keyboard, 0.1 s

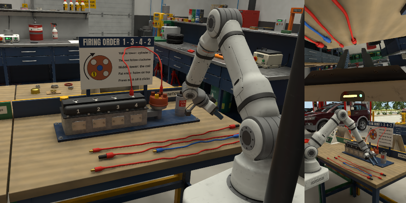R 341 475 1236, 71 63 31, -35 -7 93, 33. Base. Camera 559, 1 32 95, 100 -4 0

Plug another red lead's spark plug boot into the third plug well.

> d2 f3 w2 q1 l1
